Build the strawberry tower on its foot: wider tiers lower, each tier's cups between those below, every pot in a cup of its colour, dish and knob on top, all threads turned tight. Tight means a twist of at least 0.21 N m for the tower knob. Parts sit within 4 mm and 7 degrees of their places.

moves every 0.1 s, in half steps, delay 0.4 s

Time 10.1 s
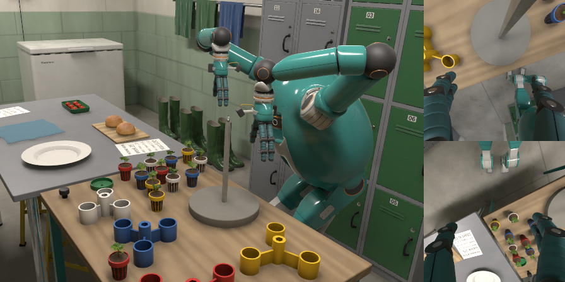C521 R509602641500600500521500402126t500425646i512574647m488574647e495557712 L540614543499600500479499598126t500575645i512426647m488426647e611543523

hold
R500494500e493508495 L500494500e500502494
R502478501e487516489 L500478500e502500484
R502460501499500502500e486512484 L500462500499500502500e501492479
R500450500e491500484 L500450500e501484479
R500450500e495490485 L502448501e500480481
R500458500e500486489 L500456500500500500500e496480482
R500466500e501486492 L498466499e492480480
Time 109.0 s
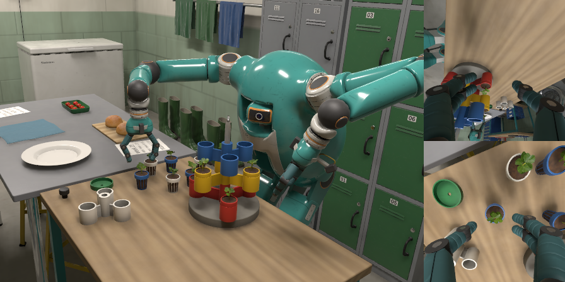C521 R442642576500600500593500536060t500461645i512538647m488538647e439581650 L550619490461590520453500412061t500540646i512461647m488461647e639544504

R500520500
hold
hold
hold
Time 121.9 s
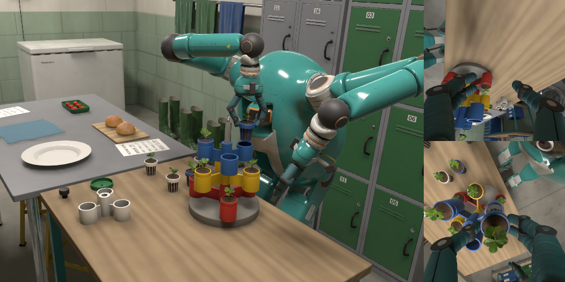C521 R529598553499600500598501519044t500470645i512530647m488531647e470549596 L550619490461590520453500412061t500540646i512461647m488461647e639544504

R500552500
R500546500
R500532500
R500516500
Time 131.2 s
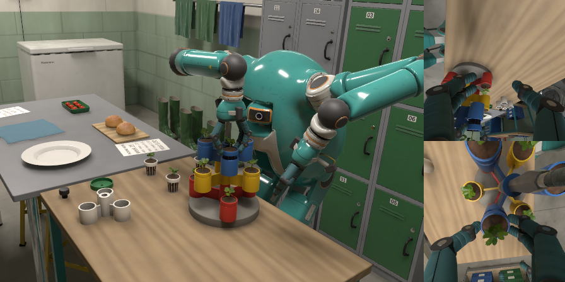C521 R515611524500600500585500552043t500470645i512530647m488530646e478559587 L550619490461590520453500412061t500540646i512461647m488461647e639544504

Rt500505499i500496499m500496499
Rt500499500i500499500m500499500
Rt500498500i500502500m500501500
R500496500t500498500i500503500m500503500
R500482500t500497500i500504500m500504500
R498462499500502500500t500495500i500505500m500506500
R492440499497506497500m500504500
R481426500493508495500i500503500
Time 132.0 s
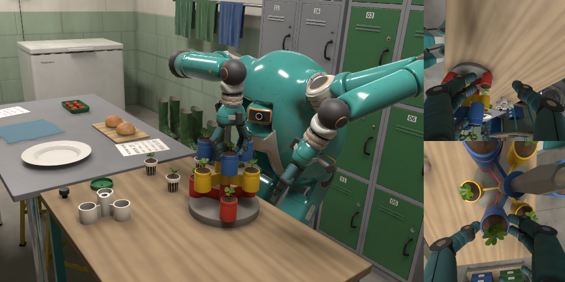C521 R516613524500600500585500552046t500468646i512530647m488531647e477561587 L550619490461590520453500412061t500540646i512461647m488461647e639544504

R453432500491510495500
R423452500491512495500
R406484500491514495500e448498543
R399514502489514496500e444510543
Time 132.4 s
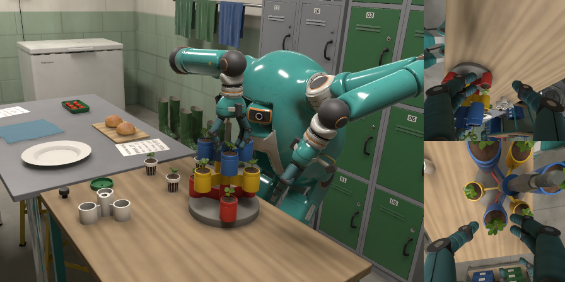C521 R515605524501600499586500550055t500463645i512535647m488536647e477557588 L550619490461590520453500412061t500540646i512461647m488461647e639544504

R401534503489512496500
R403542503489512496500
R405552504491514497500
R409552505489514496500
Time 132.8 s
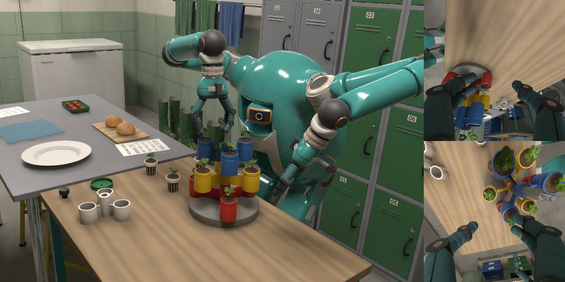C521 R500594524504600492591500542057t500462645i512537647m488537646e469553595 L550619490461590520453500412061t500540646i512461647m488461647e639544504

R411554506489512496500
R410556508488512498500
R412556509490514498500e471532545
R414558509490514498500
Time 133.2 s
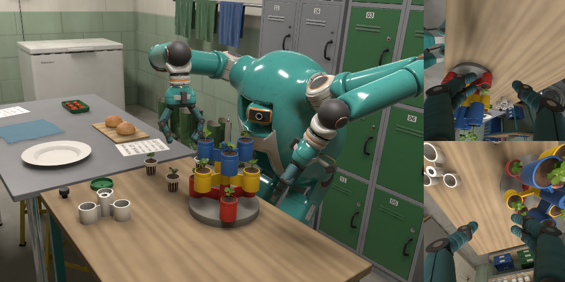C521 R479603524506598484594500533057t500462645i512537647m488537646e458560605 L550619490461590520453500412061t500540646i512461647m488461647e639544504

R412558509488512498500
R411560510488512498500
R413558511487514500500
R415556512489514500500
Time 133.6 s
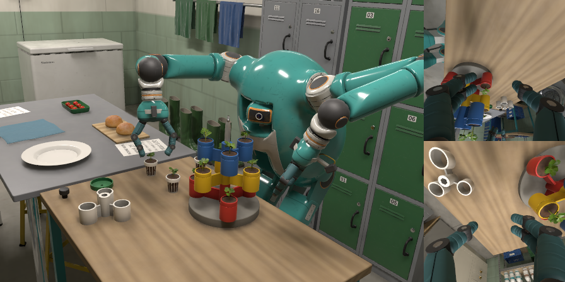C521 R457617526507596474597500523057t500462645i512537647m488537646e449571616 L550619490461590520453500412061t500540646i512461647m488461647e639544504

R420552509490512498500
R426546510490510498500
R444536507492508499500
R460524505496506501500
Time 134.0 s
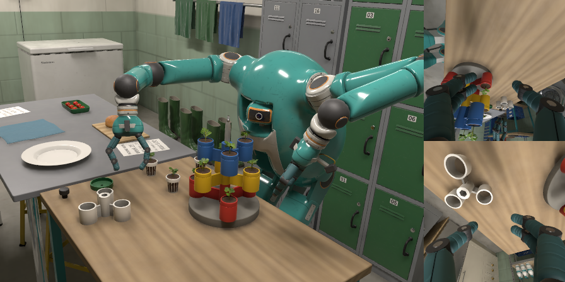C521 R440628528505594466599500515057t500462645i512537647m488537646e446578621 L550619490461590520453500412061t500540646i512461647m488461647e639544504

R480512503497504501500
R494504500
hold
hold
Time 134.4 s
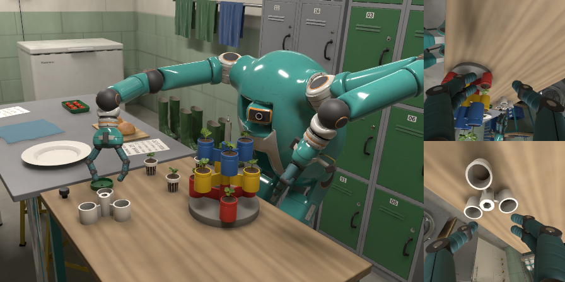C521 R424638530504591459600499507057t500462645i512537647m488537646e445585624 L550619490461590520453500412061t500540646i512461647m488461647e639544504

hold
R500516500t500505500i500495500m500495500
R497534501
R499548502t500505500i500495500m500495500e503518499
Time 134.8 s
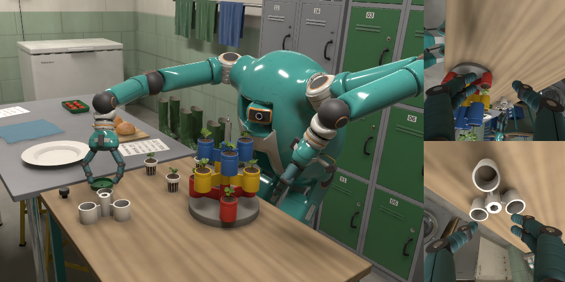C521 R421640530502591458600500505057t500462645i512537647m488537646e446586624 L550619490461590520453500412061t500540646i512461647m488461647e639544504

R500550500t500505500i500495500m500495500
R500544500t500502500i500499500m500499500
R500532500t500505499i500496499m500496499
R500518500t500502500i500499500m500499500
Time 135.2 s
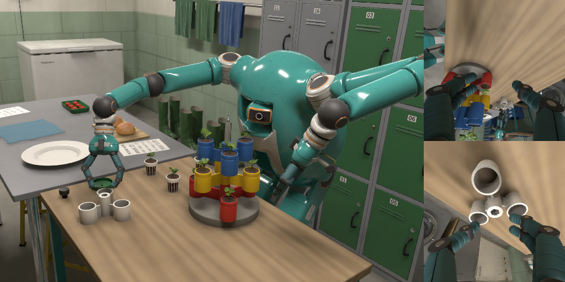C521 R421645530502591458600500505050t500466646i512533647m488533647e446588624 L550619490461590520453500412061t500540646i512461647m488461647e639544504

Rt500504499i500496499m500497499
Rt500501500i500499500m500499500
R500500500t500499500
Rt500503501i500497501m500497501
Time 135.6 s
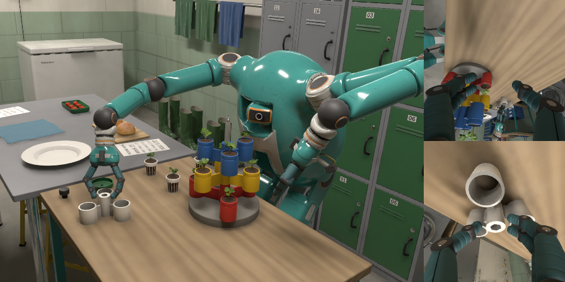C521 R421653530503591458600500505041t500471645i512529646m488529646e447592623 L550619490461590520453500412061t500540646i512461647m488461647e639544504

Ri500496501m500496501
Rt500504500i500496500m500496500
Rt500505500i500495500m500495500
Rt500505500i500495500m500495500
Rt500505500i500495500m500495500
Rt500500499i500495500m500500499
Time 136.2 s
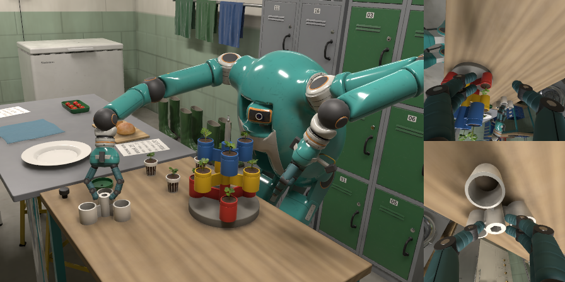C521 R421653530502591458600500505034t500475646i512525647m488526647e447592623 L550619490461590520453500412061t500540646i512461647m488461647e639544504

Rt500507497i500495498m500495498
Rt500513495i500491497m500490497
Rt500517494i500490496m500488497
R500496500t500513496i500492497m500491498
R500480500t500512496i500491497
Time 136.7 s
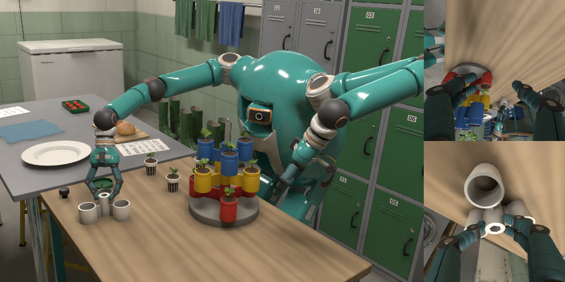C521 R421653530502591458600500505027t500478646i512521647m488523647e447592623 L550619490461590520453500412061t500540646i512461647m488461647e639544504

R503460499
R509436499500502500500i500490497m500491497
R519420500
R536408500500502500500t500514495i500488496m500489496e487450519
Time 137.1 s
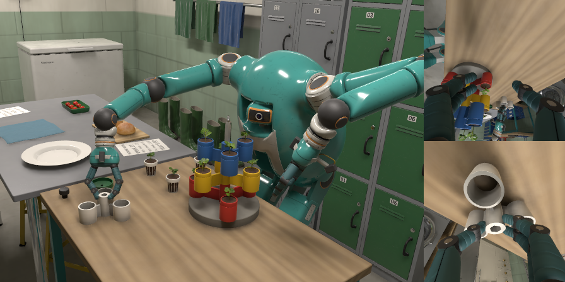C521 R421653530502591458600500505024t500480645i512521647m488521647e447592623 L550619490461590520453500412061t500540646i512461647m488461647e639544504

R551408501500504500500t500516494i500487495m500488496e488448517
R559410500m500487496e493452514
R567416503500502500500m500488496e494456511
R571418502500502500500e497456508
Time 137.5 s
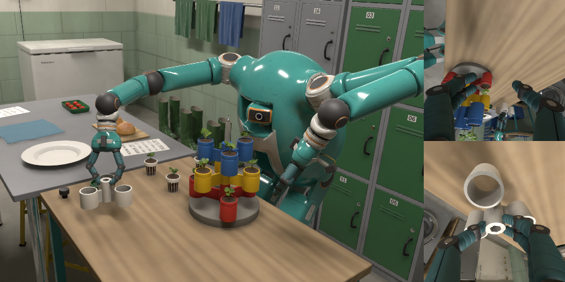C521 R426636530502591458600500504024t500480645i512521646m488521646e444583626 L550619490461590520453500412061t500540646i512461647m488461647e639544504

R573422505500502500500e500458500
R575420506500502500500e503456499
R576426506501502498500e506456496
R578424509501504498500
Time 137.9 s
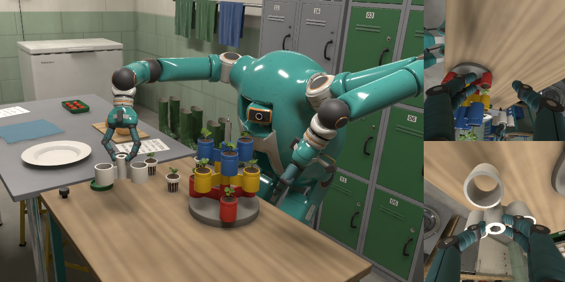C521 R438619530500591458600500502024t500480645i512520646m488521646e443575629 L550620490461590521453500412061t500540646i512461647m488461647e639544504

R578424509
R579428511500502500500
R581428512500502500500
R583430513
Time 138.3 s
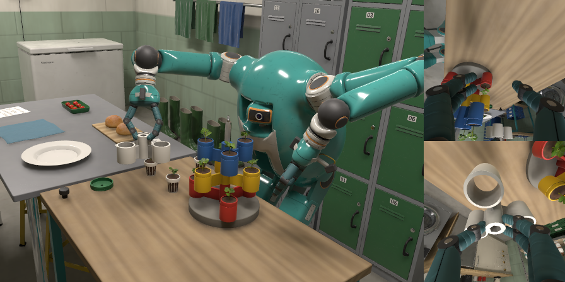C521 R455602532500590457600500500024t500480645i512520646m488521646e444566629 L550619490461590520453500412061t500540646i512461647m488461647e639544504

R584434515501502498500
R586436516500504500500
R589440517e529448479
R593448519500502500500e532450476
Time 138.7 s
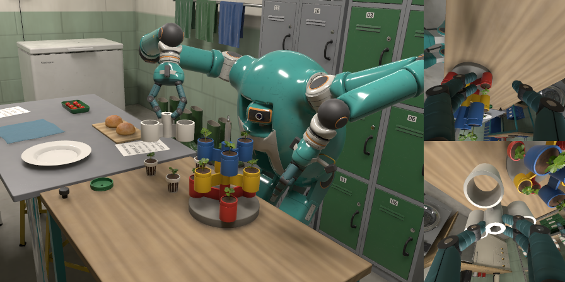C521 R472586534498591457600500497024t500480645i512520646m488521646e446556626 L550619490461590520453500412061t500540646i512461647m488461647e639544504

R594458521e533452478
R592480523503502499500
R586490521500502500500
R567508516
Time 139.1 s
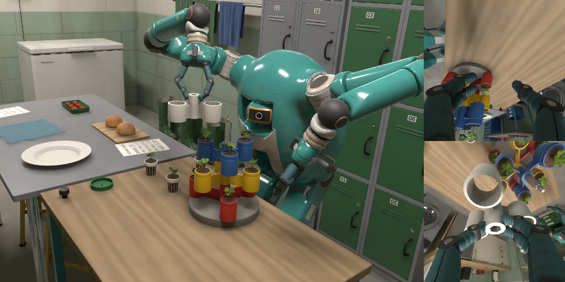C521 R491573538497590457600501495024t500480645i512520646m488521646e452546621 L550619490461590520453500412061t500540646i512461647m488461647e639544504

R543512509501502498500
R522508504
hold
R500500500
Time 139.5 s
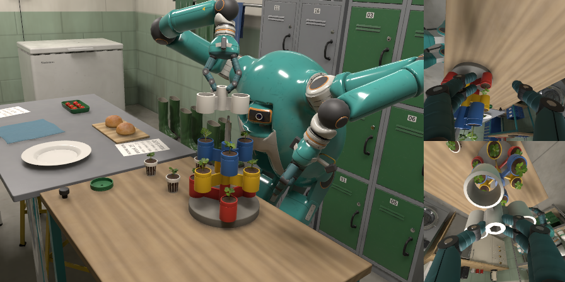C521 R511569543497591458600501493024t500480645i512520646m488521646e459537616 L550619490461590520453500412061t500540646i512461647m488461647e639544504

R500500500
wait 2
R496512499
R495524496503502499500
R497530497
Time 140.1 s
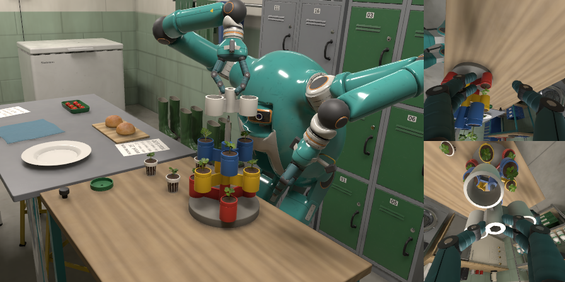C521 R515571543497591458600500493024t500480645i512520646m488521646e461537613 L550619490461590520453500412061t500540646i512461647m488461647e639544504

R501530498
R502532501
R499534502
R499538502
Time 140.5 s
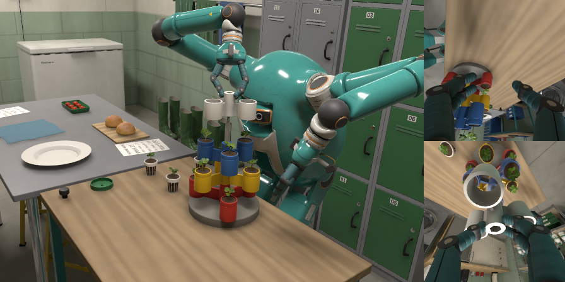C521 R514574543497591459600499492024t500480645i512520646m488521646e460538613 L550619490461590520453500412061t500540646i512461647m488461647e639544504

R500540500
R501548498
R500554500500502500500e492520497
R500546500
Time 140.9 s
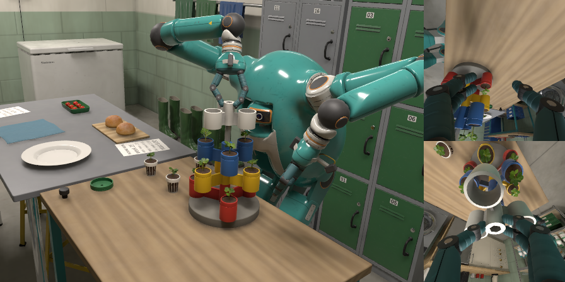C521 R514582543497591459600499492024t500480645i512520646m488521646e459542612 L550619490461590520453500412061t500540646i512461647m488461647e639544504

R500534500
R500518500
hold
R500500500
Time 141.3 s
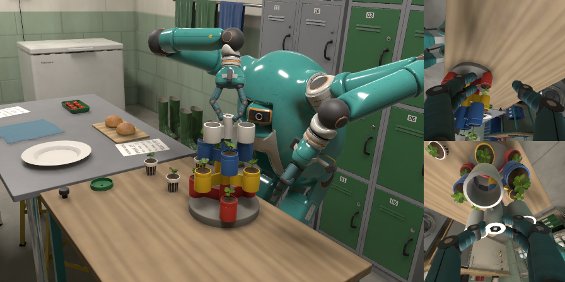C521 R514594543497591459600499491024t500480645i512520646m488521646e457548611 L550619490461590520453500412061t500540646i512461647m488461647e639544504

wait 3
R500502500t500508497i500493498m500494498
Rt500499500i500499500m500499500
Rt500498500i500501500m500501500
R499498502t500498500i500503500m500503500
R499482508500498500500t500497500i500504500m500504500
R496464516500496500500t500492500i500508500m500509500
R479450529502490501500t500484500i500516500m500518500
R458448540504484499500t500486500m500514500
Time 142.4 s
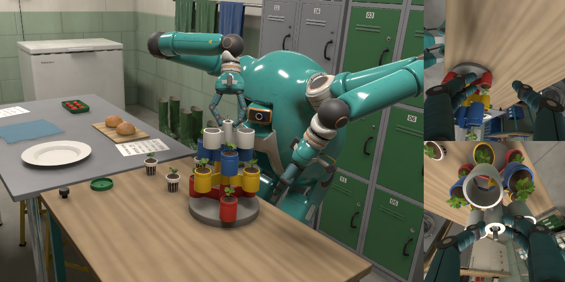C521 R515596543497591459600499491027t500478645i512521646m488521646e457549611 L550619490461590520453500412061t500540646i512461647m488461647e639544504

R434472548506480500500m500508500
R418504549508478501500i500504500
R415538546508476501500
R424562540506476500500e461552577
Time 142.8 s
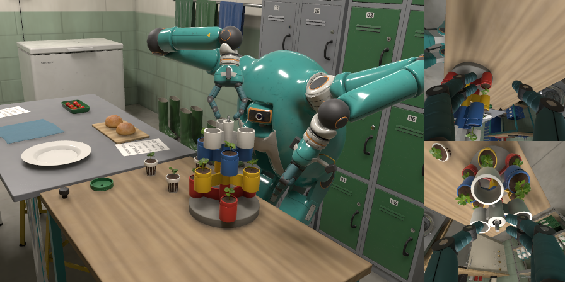C521 R513589547498591460600500495044t500469645i512530646m488531646e455546615 L550619490461590521453500412061t500540646i512461647m488461647e639544504

R434578536506478502500e471550568
R440586531506478502500
R445592529508478503500
R450594527507476505500
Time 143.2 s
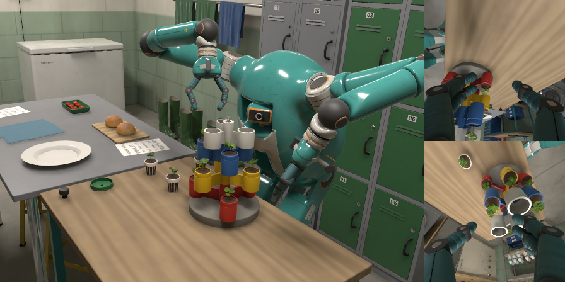C521 R497589557505593465599499511061t500461645i512539646m488539646e445552631 L550619490461590520453500412061t500540646i512461647m488461647e639544504

R455596524505476504500
R460596524506478502500
R464592523505480504500
R468584518505482504500e499532521
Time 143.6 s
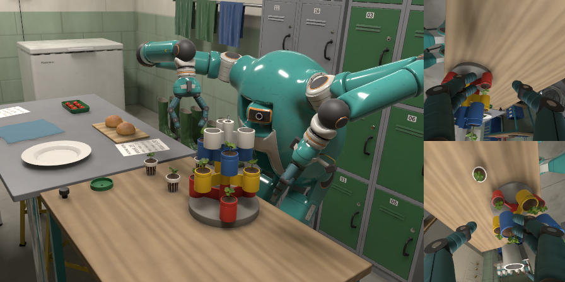C521 R483607565509595470596499528061t500460645i512539646m488539646e440564645 L550619490461590520453500412061t500540646i512461647m488461647e639544504

R476564513503486503500
R484544509501488503500
R492524505502494501500
hold
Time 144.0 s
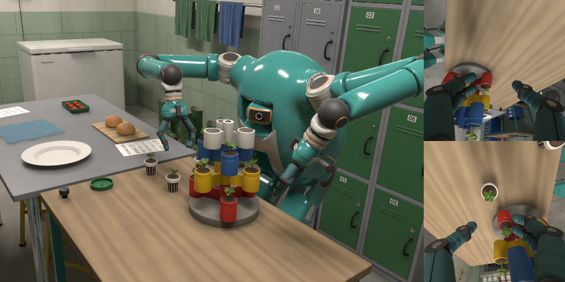C521 R475628570512596476590500544061t500460645i512539646m488539646e439576653 L550619490461590520453500412061t500540646i512461647m488461647e639544504

hold
R500500500
hold
hold
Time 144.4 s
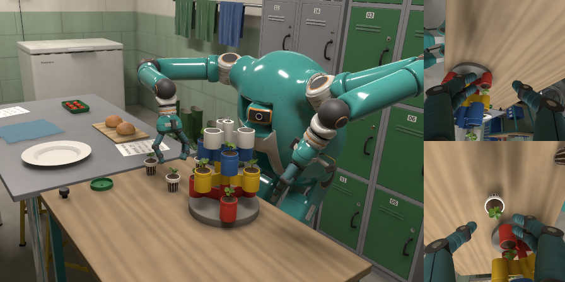C521 R471639573513597479585500552061t500460645i512539646m488539646e439580655 L550619490461590520453500412061t500540646i512461647m488461647e639544504

R500520500t500502500i500499500m500498500
R500542500t500508500i500494500m500494500
R501558498t500503500i500498500m500498500
R501562498t500509498i500492499m500493499
R500554500t500498500i500501500m500501500
R500540500i500501500
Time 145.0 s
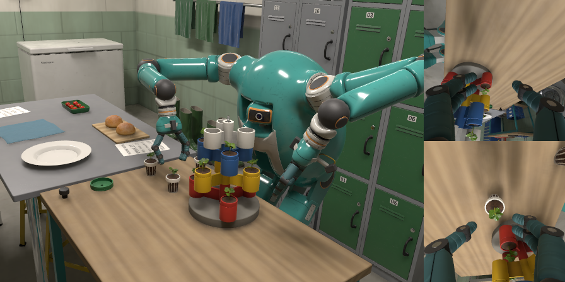C521 R471641573513597479586500552061t500461645i512539646m488539646e439581655 L550619490461590520453500412061t500540646i512461647m488461647e639544504

R500522500
hold
hold
hold
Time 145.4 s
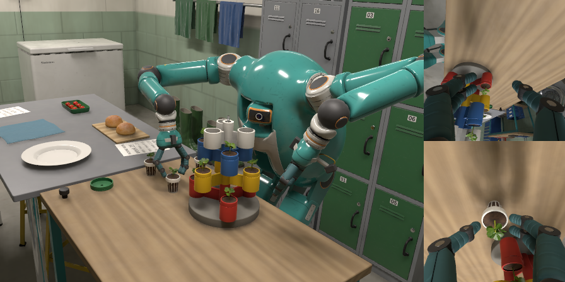C521 R471653572513597479585500552048t500468644i512533646m488533646e439588654 L550619490461590520453500412061t500540646i512461647m488461647e639544504

Rt500505500i500496500m500495500
hold
Rt500505500i500495500m500495500
Rt500505500i500496500m500495500
Rt500500501i500496500m500495500
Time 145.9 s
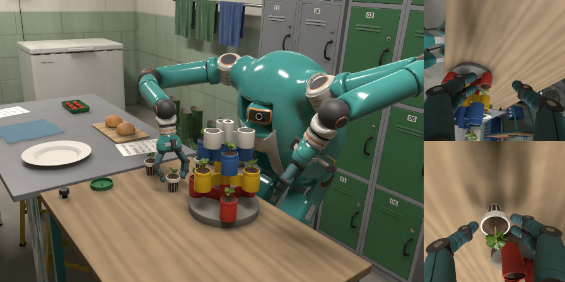C521 R471656572513597479585500552055t500464645i512535646m488536646e440589654 L550619490461590520453500412061t500540646i512461647m488461647e639544504

Rt500502500i500499500m500499500
Rt500506498i500497499m500497499
Rt500510497i500495499m500495499
R500490500i500494499
R500470500t500509498i500493499m500493499
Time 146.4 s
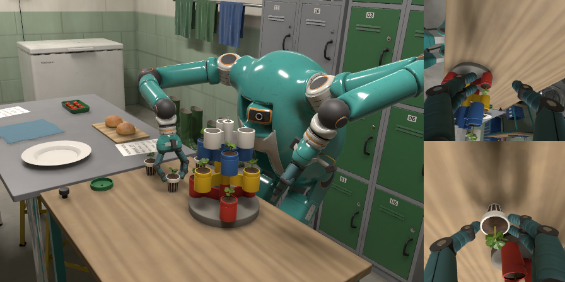C521 R471656572513597479585500552046t500468646i512531646m488531647e440589654 L550619490461590520453500412061t500540646i512461647m488461647e639544504

R503444497500498500500
R508422495500496500500
R512406490500496500500e497446486
R519396483500496500500
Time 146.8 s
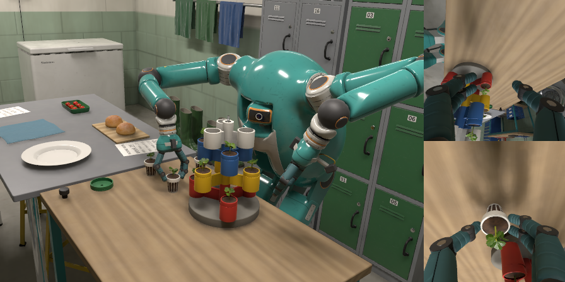C521 R471655572513597479586500552044t500470645i512531646m488531647e440589654 L550619490461590520453500412061t500540646i512461647m488461647e639544504

R525392479500496500500
R527394478500494500500
R530394475500494500500
R533396474501496498500
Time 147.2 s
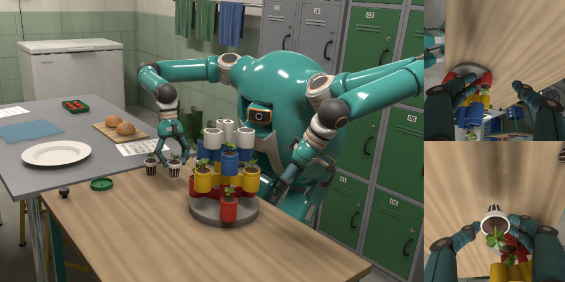C521 R472639571513597479584500554044t500470645i512531646m488531647e439581653 L550619490461590520453500412061t500540646i512461647m488461647e639544504

R537398473501496498500e513444452
R541400470500496500500e518440449
R545402470500496500500e523440447
R548402466500494500500
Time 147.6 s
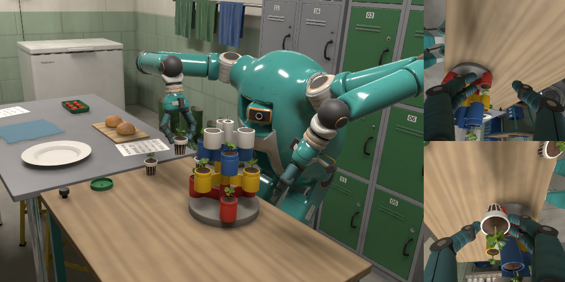C521 R478616566513597479582501557044t500470645i512531646m488531647e440569645 L550619490461590520453500412061t500540646i512461647m488461647e639544504

R553410466
R560412464500496500500
R567422461500494500500
R577434458
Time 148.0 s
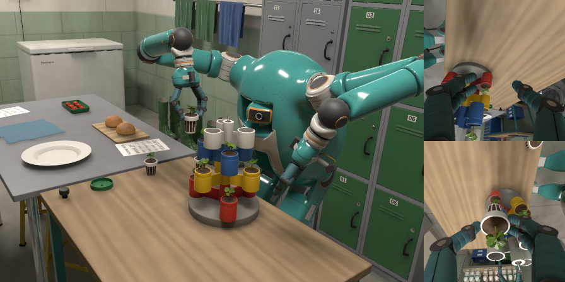C521 R487593560514597480581500559044t500470645i512531646m488531647e444556634 L550619490461590520453500412061t500540646i512461647m488461647e639544504

R585458454500496500500e558462434
R592488452500496500500e559472436
R588520455498496499500e551490442
R577546464498496499500
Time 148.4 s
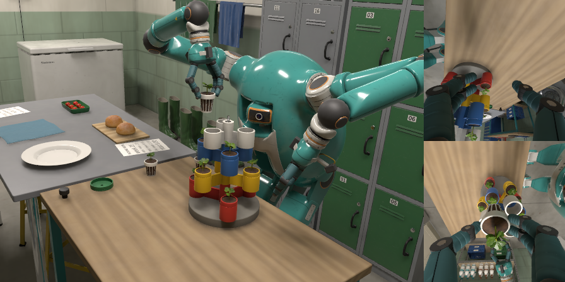C521 R500574552515597481578500562044t500470645i512531646m488531647e452545620 L550619490461590520453500412061t500540646i512461647m488461647e639544504

R556554474498496499500
R537550481
R520532490
R508514496
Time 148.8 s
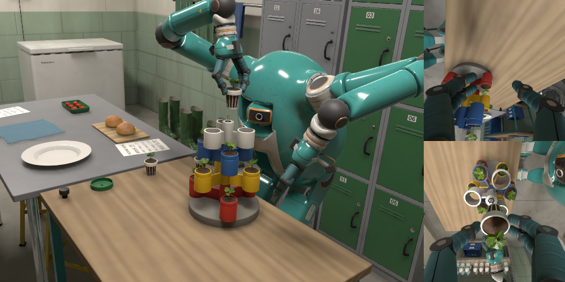C521 R519571542515597482577500564044t500470645i512531646m488531647e465539606 L550619490461590520453500412061t500540646i512461647m488461647e639544504

hold
hold
hold
R500500500
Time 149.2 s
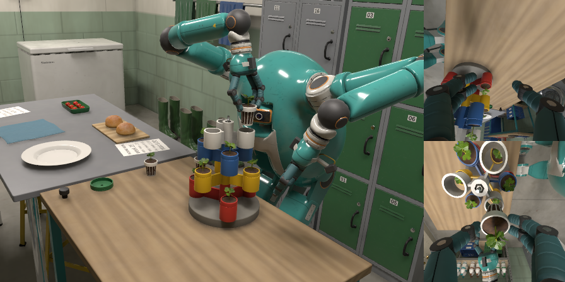C521 R528581537516597482575500566044t500470645i512531646m488531647e469544599 L550619490461590520453500412061t500540646i512461647m488461647e639544504

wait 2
R497518501503498499500
R494538500
R496552499503500499500
R498554499e490526498
R499546497e491518501
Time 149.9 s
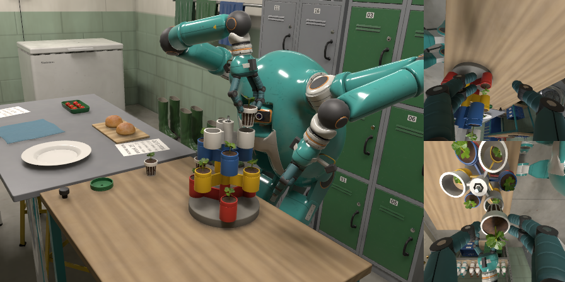C521 R528581537516597481575501566044t500470645i512531646m488531647e469544599 L550619490461590520453500412061t500540646i512461647m488461647e639544504

R499532497
R499518497
hold
hold
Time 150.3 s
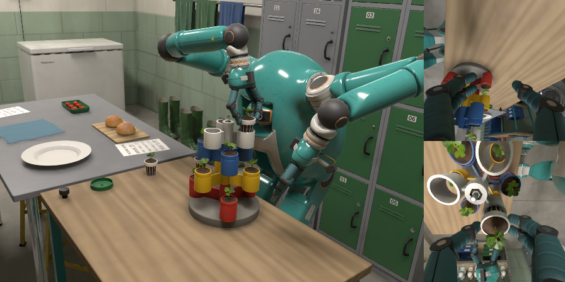C521 R527592537517597483575499566044t500470645i512531646m488531647e467550599 L550619490461590520453500412061t500540646i512461647m488461647e639544504

hold
Rt500504499i500496499m500496499
Rt500501500i500499500m500499500
Rt500499500i500502500m500502500
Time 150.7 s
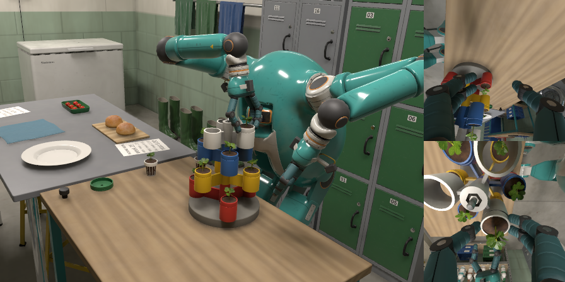C521 R527596537517597483575499566045t500469645i512531646m488531647e466552598 L550619490461590520453500412061t500540646i512461647m488461647e639544505

R500496500t500497500i500503500m500503500
R500482500t500496500i500504500m500504500
R497464503500502500500t500493500i500507500m500507500
R488446515502508501500t500494500i500505500
R476440532503514503500m500504500
R458460553503518503500
R441486570505520504500e453484564
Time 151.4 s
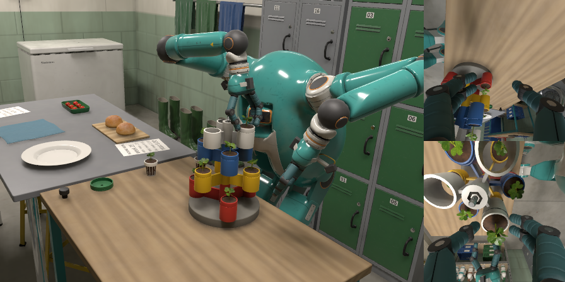C521 R527593537517597483575499566052t500466645i512534646m488534647e466551599 L550619490461590520453500412061t500540646i512461647m488461647e639544504

R430508575505522504500e446498572
R429522572505520504500e447506576
R430536570506520502500
R433540567506520502500
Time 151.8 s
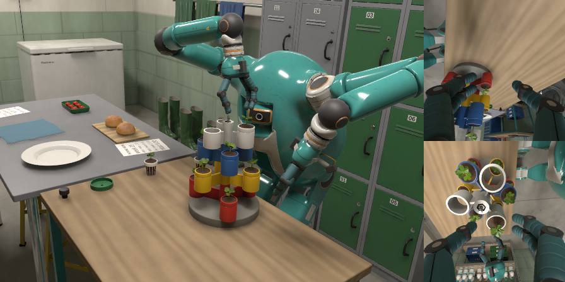C521 R520584545513598483582499557061t500461645i512538646m488539647e463545604 L550619490461590520453500412061t500540646i512461647m488461647e639544504

R432546565508520503500
R431546562507520505500
R431550560507520505500e471522581
R432554558506520502500e476524583
